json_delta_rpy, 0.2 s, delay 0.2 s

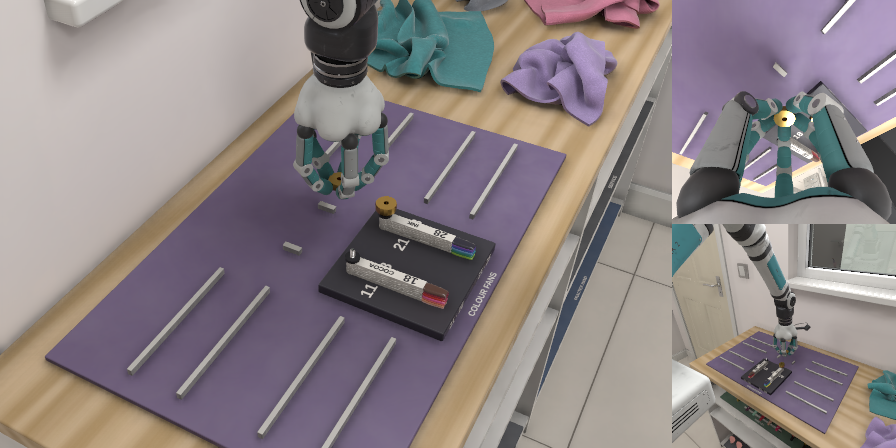R 607 -30 89, 0 0 -100, -96 28 -1, 20, tips 0 -17 146, 17 -6 146, 11 15 146, -10 15 146, -17 -6 146. Base. Camera 301 686 713, 30 -68 -67, -92 -40 1

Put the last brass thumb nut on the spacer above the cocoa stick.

{"arm": {"position": {"x": -15.9, "y": 24.5, "z": -1.5}, "rotation": {"roll": -0.3, "pitch": 0.0, "yaw": 2.3}, "grip": 0.03, "index": {"index_x": 0.1, "index_y": 1.2, "index_z": 0.0}, "middle": {"middle_x": 0.0, "middle_y": -1.1, "middle_z": -0.5}, "ring": {"ring_x": -1.1, "ring_y": -1.2, "ring_z": 0.2}, "little": {"little_x": -0.1, "little_y": 1.3, "little_z": 1.0}}}
